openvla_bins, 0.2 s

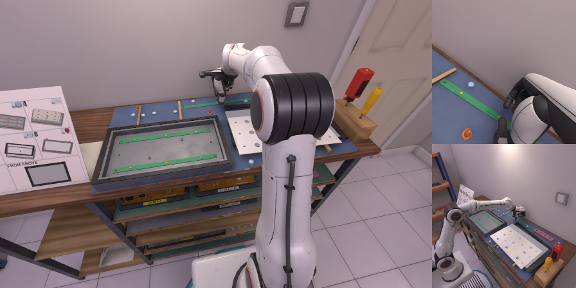R 11 -214 907, -2 65 76, -22 -75 63, 11, tips 25 44 154, 25 90 157, 9 62 105, -14 57 94, -30 55 85. Base. Head -11 46. Camera 538, 0 -70 -72

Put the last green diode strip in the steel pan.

128 135 136 128 127 127 20 128 128 128 128 128 128 128 128 128 128 128 128 128 128 128 128 128 128 128 128
